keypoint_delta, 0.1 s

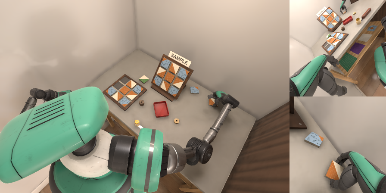R 478 871 507, -1 100 4, 27 -3 96, 53, tips 15 12 125, 24 80 126, 6 81 125, -10 40 63, -21 39 56. L -455 808 447, 1 100 0, -87 1 -49, 74, tips 15 -2 124, 24 -91 126, 7 -92 126, -10 -40 66, -21 -39 59. Base. Camera 890, -1 85 53, 100 1 0

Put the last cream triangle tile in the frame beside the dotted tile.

R500496500504500514496501487t501510498i499495499m500495498r500500498l500500499 L500500500496500498504500502t500500500m500500500r500500500l500500500 B500500500
